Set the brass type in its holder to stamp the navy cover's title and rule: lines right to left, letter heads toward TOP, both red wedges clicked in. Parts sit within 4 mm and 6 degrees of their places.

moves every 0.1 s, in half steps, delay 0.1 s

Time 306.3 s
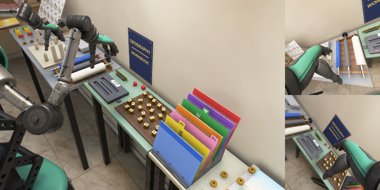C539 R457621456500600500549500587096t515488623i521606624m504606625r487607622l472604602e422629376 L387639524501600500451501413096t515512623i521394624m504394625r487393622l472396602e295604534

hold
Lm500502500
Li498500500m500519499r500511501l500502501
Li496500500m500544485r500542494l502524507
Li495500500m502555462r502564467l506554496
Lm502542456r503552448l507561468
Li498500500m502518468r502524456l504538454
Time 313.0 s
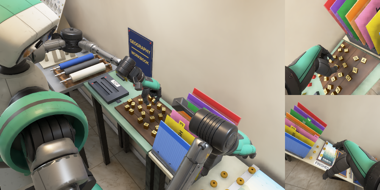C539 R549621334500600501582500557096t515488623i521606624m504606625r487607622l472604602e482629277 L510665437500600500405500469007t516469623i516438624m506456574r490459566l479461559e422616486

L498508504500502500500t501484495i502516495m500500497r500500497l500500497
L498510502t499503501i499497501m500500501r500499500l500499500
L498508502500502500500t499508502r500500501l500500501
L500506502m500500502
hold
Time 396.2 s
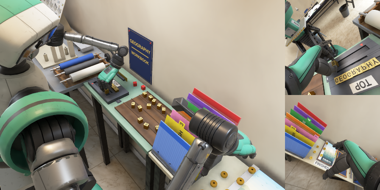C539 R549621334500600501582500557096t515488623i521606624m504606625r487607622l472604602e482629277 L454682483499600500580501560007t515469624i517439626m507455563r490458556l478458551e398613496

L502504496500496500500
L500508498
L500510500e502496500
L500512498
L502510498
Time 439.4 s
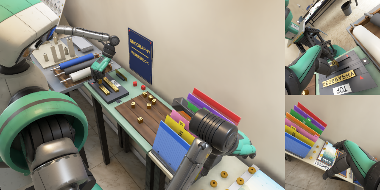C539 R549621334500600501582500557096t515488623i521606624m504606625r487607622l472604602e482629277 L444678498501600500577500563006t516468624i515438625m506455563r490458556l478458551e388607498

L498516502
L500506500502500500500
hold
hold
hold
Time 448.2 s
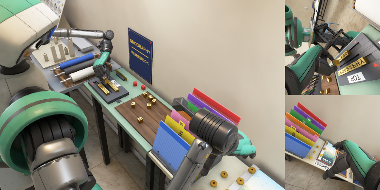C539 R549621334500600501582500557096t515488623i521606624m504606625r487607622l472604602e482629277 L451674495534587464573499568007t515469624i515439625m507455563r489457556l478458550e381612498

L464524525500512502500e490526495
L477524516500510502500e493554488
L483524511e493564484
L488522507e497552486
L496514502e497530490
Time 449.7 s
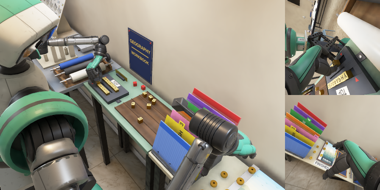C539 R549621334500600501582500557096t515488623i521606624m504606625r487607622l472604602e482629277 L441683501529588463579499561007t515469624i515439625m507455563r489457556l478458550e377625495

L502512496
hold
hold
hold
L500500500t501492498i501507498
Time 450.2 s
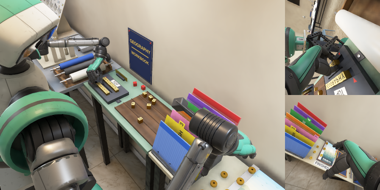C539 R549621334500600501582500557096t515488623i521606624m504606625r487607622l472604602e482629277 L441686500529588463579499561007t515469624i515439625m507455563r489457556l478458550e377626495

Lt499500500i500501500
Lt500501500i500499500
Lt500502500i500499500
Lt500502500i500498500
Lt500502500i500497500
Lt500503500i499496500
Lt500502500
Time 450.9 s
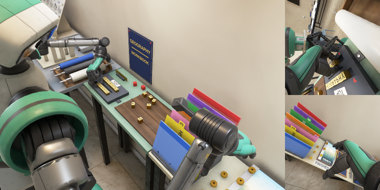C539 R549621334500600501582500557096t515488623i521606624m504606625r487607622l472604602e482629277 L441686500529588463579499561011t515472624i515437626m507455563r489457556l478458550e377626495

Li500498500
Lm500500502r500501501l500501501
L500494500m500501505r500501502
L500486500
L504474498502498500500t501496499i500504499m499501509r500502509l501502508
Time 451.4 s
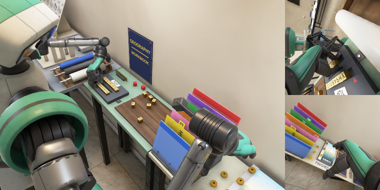C539 R549621334500600501582500557096t515488623i521606624m504606625r487607622l472604602e482629277 L441685500529588463579499561015t514474624i515433626m507456566r490458557l477459551e377626495

L511464491502494502500t501491498i501508498m499500506r500502507l501502507
L527462478506486506500t500497500i500503500m499500506r500501507l501501507
L545468459509478509500t501495499i501505499m500500501r500500501l501500501
L568478441513470513500t500504501i499496501m500500502r500500502l501500501
L587488426517460519500e544510499
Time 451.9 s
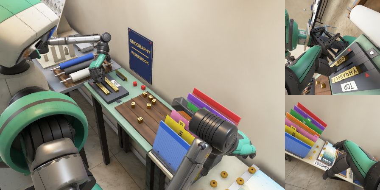C539 R549621334500600501582500557096t515488623i521606624m504606625r487607622l472604602e482629277 L448678495529591471572500570005t515468623i516439625m506457573r490460565l479461559e377624495

L600496417518454523500l500500501e562514496
L604498412516452525500e576516491
L606500412514452525500e587518482
L606500412512450527500e594516475
L599506419510454525500e594512469
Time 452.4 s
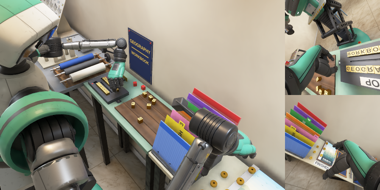C539 R549621334500600501582500557096t515488623i521606624m504606625r487607622l472604602e482629277 L472677475515599493539500592011t515472624i515435625m506456575r490460566l478461560e394628493

L585514430508460522500
L566518447505470516500
L544520465503480512500
L523514482500488506500
L510508495
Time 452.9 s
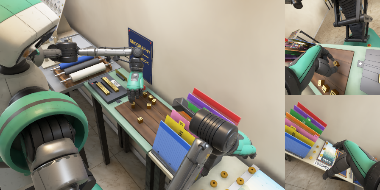C539 R549621334500600501582500557096t515488623i521606624m504606625r487607622l472604602e482629277 L488680461500600500514500599011t515472624i515435625m506456575r490460566l478461560e413630486

hold
L500500500
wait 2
L498504496
L497508492500498500500
L498514494
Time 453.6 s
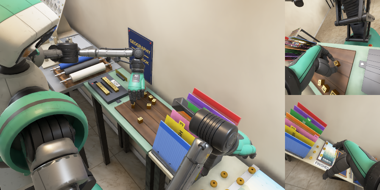C539 R549621334500600501582500557096t515488623i521606624m504606625r487607622l472604602e482629277 L490681460500600500511500599011t515472624i515435625m506456575r490460566l478461560e414631485

L498518498
L500518500
L500516500t500497500i500503500
Lt500495500i501505500
hold
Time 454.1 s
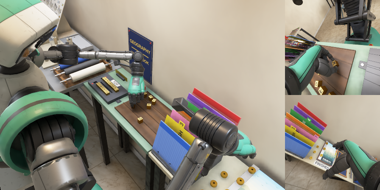C539 R549621334500600501582500557096t515488623i521606624m504606625r487607622l472604602e482629277 L490685459500600500511500599011t515472624i515435625m506456575r490460566l478461560e414633484

L500500500t500499500i500501500
Lt500495498i500506498m500500499r500500499l500500499
Lt501489496i501511496m500500497r500500497l501500497
L500498500t501486495i502514495
L500490500t501486496m500500497r500500497
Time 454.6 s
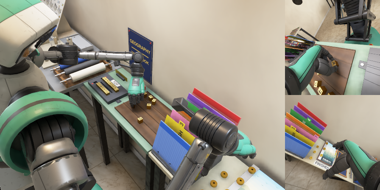C539 R549621334500600501582500557096t515488623i521606624m504606625r487607622l472604602e482629277 L490686459500600500511500599007t515469624i515438625m506456574r490460566l478461559e414633484

L498478500m500500497r500500497l501500497
L496466502500496500500m500500497
L492456507500490500500m500500497r500500497
L481454517500474500500m500500497r500499497l500500498
L466458530500456500500e426484537
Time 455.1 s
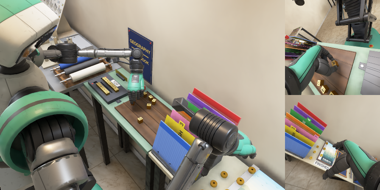C539 R549621334500600501582500557096t515488623i521606624m504606625r487607622l472604602e482629277 L489680460500600500508500600006t515469624i515439625m506456569r490460561l479461555e412631486

L447474546500434500500m500500497r500499497l500499498e389484542
L434486557500418500500e362480538
L424496563500408500500m500500497r500499498
L422498566500404500500m500500497l500499499
L423498568500400500500
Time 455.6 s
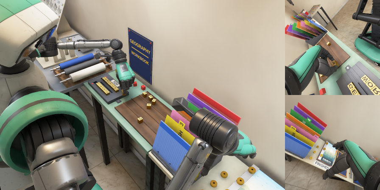C539 R549621334500600501582500557096t515488623i521606624m504606625r487607622l472604602e482629277 L476674471500600500451500587006t515469624i515439625m506456565r490459557l479460552e384627494

L423498568500400502500
L423498568500400502500m500499500r500499499l500499499
L423498568500402500500
L423500568502402500500
L425500567502402500500
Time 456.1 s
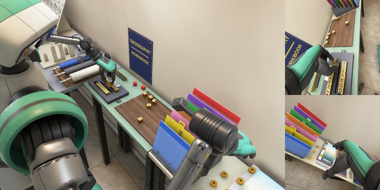C539 R549621334500600501582500557096t515488623i521606624m504606625r487607622l472604602e482629277 L456674488500600500402500519007t515469624i515439625m506455563r490458556l478458551e351608491

L432504563500408500500
L440512554500418500500
L453524541500438500500
L468534530500456500500
L483532517500476500500
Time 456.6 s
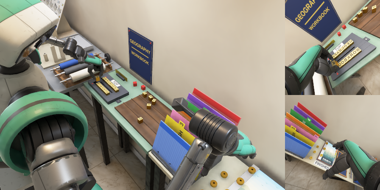C539 R549621334500600501582500557096t515488623i521606624m504606625r487607622l472604602e482629277 L440676503500600500414500449007t515469624i515439625m506455563r490457556l478458551e340594485

L494524506
L498514500
hold
hold
hold
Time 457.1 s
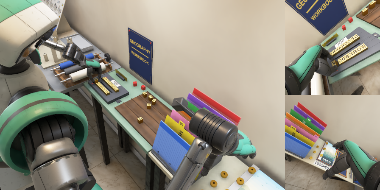C539 R549621334500600501582500557096t515488623i521606624m504606625r487607622l472604602e482629277 L438682505500600500420500441007t515469624i515439625m506455563r490457556l478458551e341596486

L504500496502498500500
L506502494504496498500
L506502494
L502504498
L500506498
L500510500
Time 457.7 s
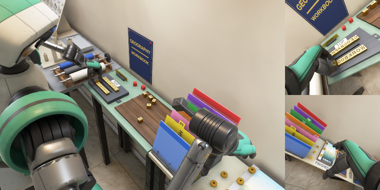C539 R549621334500600501582500557096t515488623i521606624m504606625r487607622l472604602e482629277 L439682504501600501421502439007t515469624i515439625m506455563r490457556l478458551e341597486

L502512498
L502512496
L502508498
hold
L500500500
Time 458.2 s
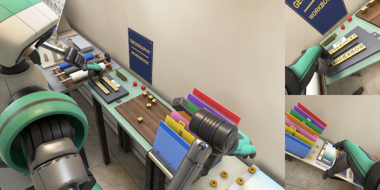C539 R549621334500600501582500557096t515488623i521606624m504606625r487607622l472604602e482629277 L439685503501600501421502439007t515469624i515439625m506455563r490457556l478458551e342599487

hold
hold
Lt501493498i501506498
Lt500499500i500501500
Lt500501500i500499500
Lt500502500i500499500
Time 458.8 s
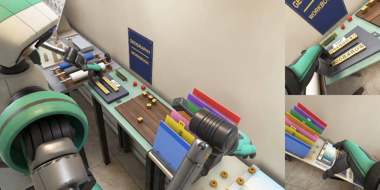C539 R549621334500600501582500557096t515488623i521606624m504606625r487607622l472604602e482629277 L439685503501600501421502439008t515469624i515438625m506455563r490457556l478458551e342599487

Lt500502500i500498500
Lt500502500i500498500
hold
Li500498500m500502503r500500503l500501503
Lt500501500m500501504r500501504
Lt500501500m500501508r500502507l501502506
L500494500i500499500l500501504
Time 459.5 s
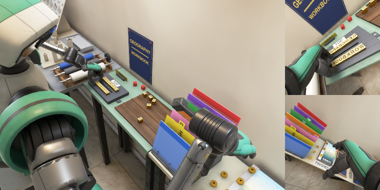C539 R549621334500600501582500557096t515488623i521606624m504606625r487607622l472604602e482629277 L439685503501600501421502439012t515472624i515434625m507457565r490458558l478459553e342599487

L500486500r500500504l500500503
L506476504t500496500i500505500m500500504r500500504l501501503
L515466511i500505500l501501503
L532466524i500505500
L555470538t500499500
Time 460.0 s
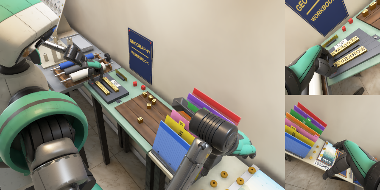C539 R549621334500600501582500557096t515488623i521606624m504606625r487607622l472604602e482629277 L440681504501600501421502439009t515470624i515436626m507457573r490459566l479461559e342598487

L578482553498502502500t501495499i501506498m500500499r500500499l500500499
L595494565t500500501i500501500m499500500r500501500l501500500
L597506569t500496499i500505499m500500499r500500499l500500499e586574530
L589516562500502500500t500501501i500498501m500500501r499500500l500500501
L569520547i500498500
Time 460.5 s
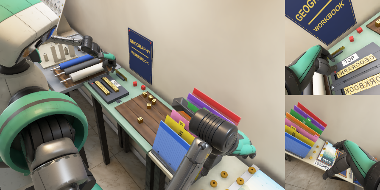C539 R549621334500600501582500557096t515488623i521606624m504606625r487607622l472604602e482629277 L459678518500600500420500440004t515467624i516441625m506457574r490460566l479461559e356613493

L544522531
L521514517502500500500
L509506507r501500500
hold
hold
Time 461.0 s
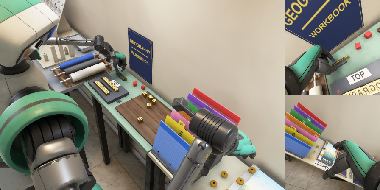C539 R549621334500600501582500557096t515488623i521606624m504606625r487607622l472604602e482629277 L470681525500600500419500441005t515468625i516439625m506457575r490460566l479461560e367620495

hold
L500504504
L502510506500498500500
L502516504
L502518500
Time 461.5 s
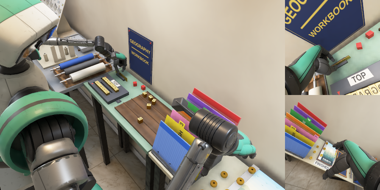C539 R549621334500600501582500557096t515488623i521606624m504606625r487607622l472604602e482629277 L470682526500600500420500441005t515468625i516439625m506457575r491460566l479461560e368621495

L500518500
L500516500
L498510500
hold
hold
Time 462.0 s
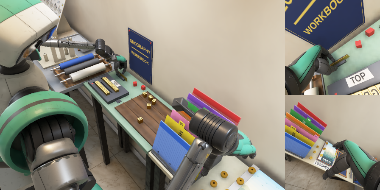C539 R549621334500600501582500557096t515488623i521606624m504606625r487607622l472604602e482629277 L470686526500600500420500440005t515468625i516439625m506457575r491460566l479461560e368622495

Lt500496500i500501501
Lt500494500i500503501
Lt500494499i500504500
Lt500494500i501507500
Lt500495500i501506500
Lt500496500i501506500
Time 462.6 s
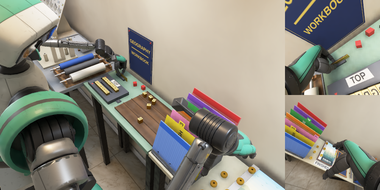C539 R549621334500600501582500557096t515488623i521606624m504606625r487607622l472604602e482629277 L470686526500600500420500440000t515461624i516443626m506457575r491460566l479461560e368622494

Lt500497498i500505498l500500499
Lt500491496i501510496m500500497r500500498l500500498
Lt501485494i502514494r500500497l501500497
L500500500t502483493i502512494m500500497
Li502511495m500500497r499500497l501499497
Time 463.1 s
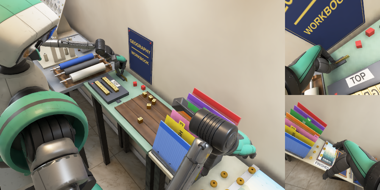C539 R549621334500600501582500557096t515488623i521606624m504606625r487607622l472604602e482629277 L470686526500600500420500440000t515462625i516448626m506457573r491460565l479461559e368622495

L500490498m500500497r499500497
L498478496t501487495i502514494m500500497l500500498
L493464488i503515494m500500497r500500497l500500498
L484456475502500502500
L473454454502500504500m500500497r500499497l500499498
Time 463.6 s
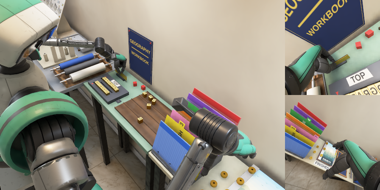C539 R549621334500600501582500557096t515488623i521606624m504606625r487607622l472604602e482629277 L470683525500600500420500440000t515459623i516445626m506457568r490460560l479460555e367621495

L459458435504500504500
L448474415504500506500t502488496m500500497r500499498l500499498
L443486406506500506500
L446500412504500506500
L455506427504502506500m500499499r500499499l500499499
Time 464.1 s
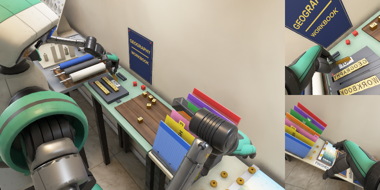C539 R549621334500600501582500557096t515488623i521606624m504606625r487607622l472604602e482629277 L459675508497600505420500440000t515459624i518446626m507457564r490459557l478459552e356613493

L468510448
L480508467500500502500
L491506485
hold
Lt503487496m500499500r499499499
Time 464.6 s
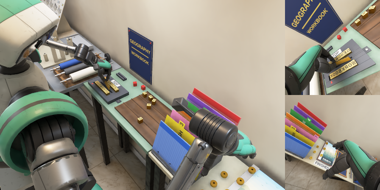C539 R549621334500600501582500557096t515488623i521606624m504606625r487607622l472604602e482629277 L452677496494600507420500440000t515459624i518446626m507456563r490458556l478458551e352610492

hold
L500498500
L500498498502496498500
L498500498504486496500
L498504496506480494500
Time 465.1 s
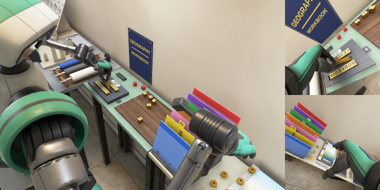C539 R549621334500600501582500557096t515488623i521606624m504606625r487607622l472604602e482629277 L452677496495600507420500440000t515459624i518446626m507455563r489457556l478458551e352610492

L498508496508480493500
L498510496506484494500
L498510498
L500508500
L500504500t504487495
